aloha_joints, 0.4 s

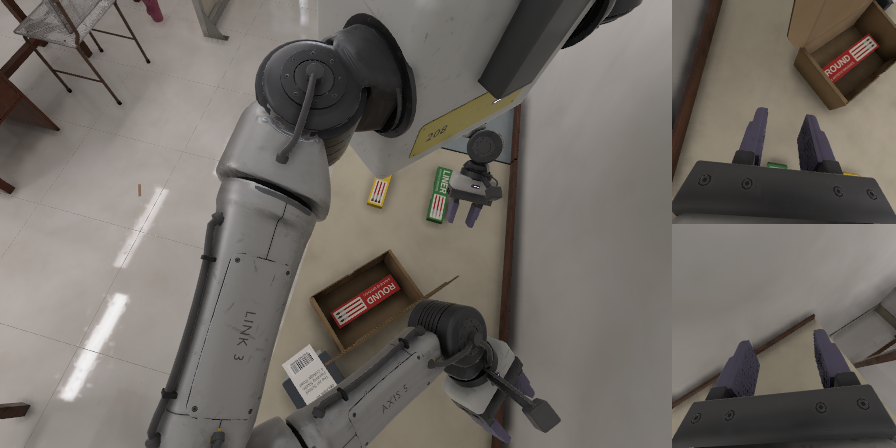R joints 76 51 -112 138 1 -70 -86, 439 -152 373, 79 24 -57, 29 -96 0, 62. L joints -56 -8 -3 134 35 -54 112, 146 108 187, 48 -51 -71, -73 -69 0, 36. Torso joints 584. Base. Camera 264 -358 923, -32 25 -91, 54 84 4
[-0.975, -0.136, -0.049, 2.335, 0.616, -0.938, 1.948, 0.38, 1.334, 0.882, -1.961, 2.400, 0.016, -1.229, -1.494, 0.66, 0.584, 0.000, 0.000, 0.000]

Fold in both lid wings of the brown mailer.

[-0.975, -0.135, -0.047, 2.336, 0.616, -0.939, 1.949, 0.38, 1.332, 0.880, -1.960, 2.400, 0.015, -1.231, -1.493, 0.66, 0.584, 0.032, -0.035, 0.137]
